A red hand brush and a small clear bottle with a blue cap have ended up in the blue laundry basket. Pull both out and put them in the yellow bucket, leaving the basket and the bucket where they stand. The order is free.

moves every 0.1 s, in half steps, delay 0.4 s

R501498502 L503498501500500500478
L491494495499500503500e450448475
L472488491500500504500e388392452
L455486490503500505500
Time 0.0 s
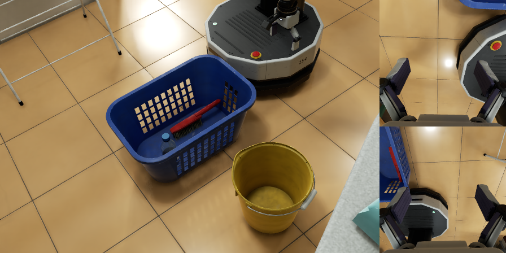C551 R378701601500600500443500582096e432604639 L556736531500600500443500582096e620644505

L441484488504500509500
L422476482506502513500
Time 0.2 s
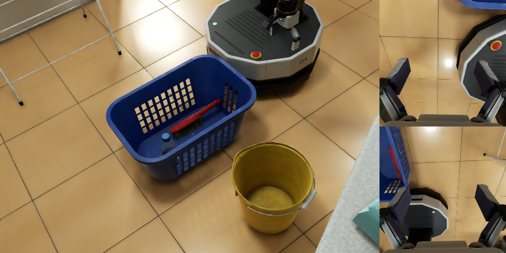C551 R378701601500600500443500582096e432604639 L556736531500600500442500582096e620644505

L406472476505502515500
L397470474504502518500
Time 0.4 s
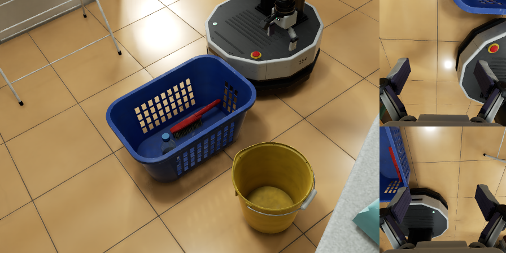C551 R378701601500600500443500582096e432604639 L552735530498600500443499582091e609633500

L395470475504502518500
L397470474501500521500
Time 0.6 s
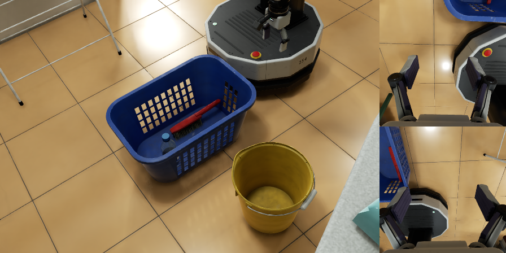C551 R377701601500600500443500582096e432604639 L545733528495600502443496582074e594622497

L398470473499500521500
L397468474500500518500
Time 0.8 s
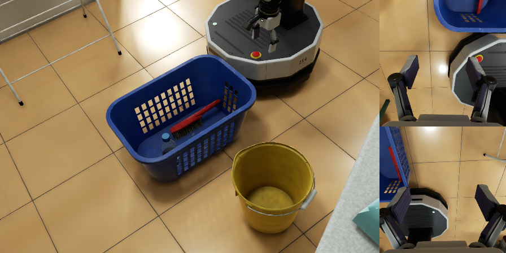C551 R378701601500600500443500582096e432603639 L535730525490599504444492582074e578612497

L397468474500502513500
L403468473497502508500
